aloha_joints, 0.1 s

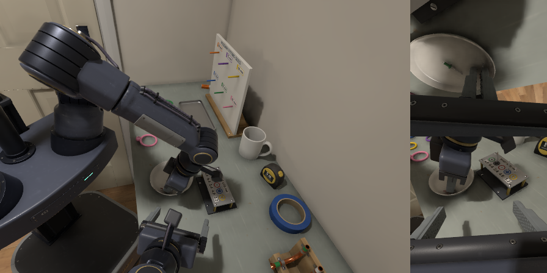R joints 15 64 39 77 3 54 83, 515 56 83, -22 81 -54, 96 26 0, 110. L joints -44 67 -65 95 41 76 166, 412 151 21, -40 -10 -91, 24 -97 0, 6. Torso joints 464. Camera 645 -166 591, -29 68 -67, 88 47 9
[-0.765, 1.163, -1.127, 1.663, 0.708, 1.323, 2.904, 0.05, 0.257, 1.122, 0.688, 1.353, 0.045, 0.946, 1.456, 1.00, 0.464]

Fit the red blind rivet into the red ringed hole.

[-0.763, 1.157, -1.131, 1.668, 0.702, 1.323, 2.899, 0.07, 0.257, 1.122, 0.688, 1.352, 0.045, 0.946, 1.456, 1.00, 0.464]
